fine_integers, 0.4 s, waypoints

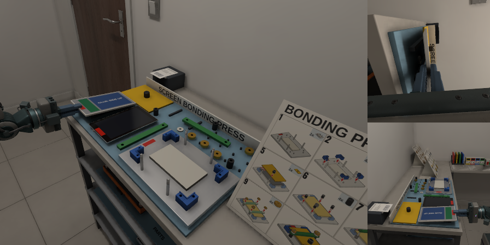R 660 282 868, 100 -4 -9, 9 1 100, 7. Base. Camera 403 -456 1323, 62 54 -58, 69 -72 7
65988,28200,86841,12888,12490,11293,653,0,0,0

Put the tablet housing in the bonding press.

66047,26999,92810,13260,11932,10858,0,-3,0,-2
